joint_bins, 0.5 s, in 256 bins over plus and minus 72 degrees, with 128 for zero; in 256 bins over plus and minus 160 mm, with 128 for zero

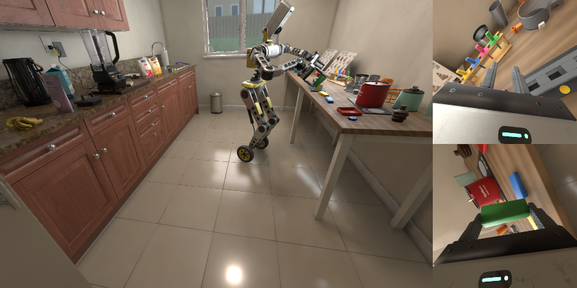R joints 60 41 -70 119 20 -75 -16, 535 -115 951, 82 11 -56, -57 6 -82, 94. L joints 90 104 -101 131 -150 45 21, 427 446 980, 82 21 -53, -21 -75 -62, 32. Torso joints 385. Base. Camera 866 -1699 1247, -57 65 -50, 77 64 -4

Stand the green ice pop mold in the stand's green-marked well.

128 128 128 128 128 128 128 205 128 128 128 128 128 128 128 75 128 128 128 139
